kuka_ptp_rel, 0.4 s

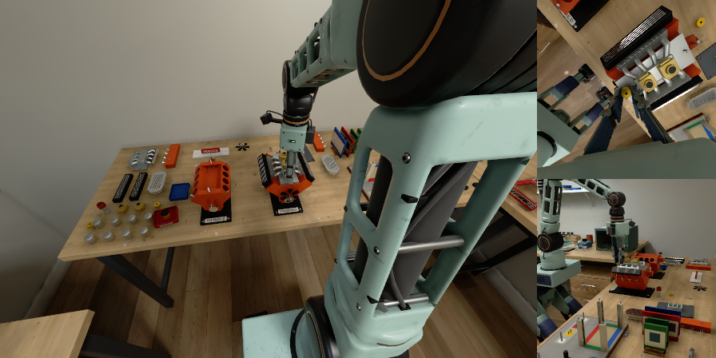R joints 1 8 -1 111 0 61 -70, 435 -11 960, -1 0 -100, 93 -36 -1, 20. Torso joints 254. Base. Camera -1 123 1392, 70 -11 -71, -15 -99 0

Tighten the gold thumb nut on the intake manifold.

PTP_REL {A1 -3.72, A2 0.18, A3 -3.98, A4 -0.16, A5 0.30, A6 0.16, A7 50.12}
GRIP(11.7)
